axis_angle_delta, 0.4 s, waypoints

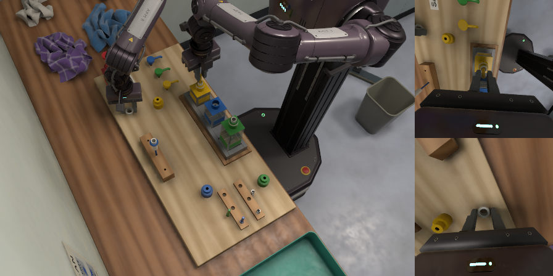R 615 -180 49, 0 0 -100, 93 -38 0, 32. L 376 -96 188, 0 0 -100, -100 -1 0, 13. Base. Camera 770 558 1168, -26 -40 -88, -86 50 3

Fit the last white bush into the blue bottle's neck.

right position: 0.0 0.0 0.4; rotation: -0.04 -0.98 0.21 0.4; gripper: 1.8
left position: 0.0 0.0 0.4; rotation: -0.82 0.43 0.38 0.4; gripper: 1.7
base: 0.0 0.0 0.0
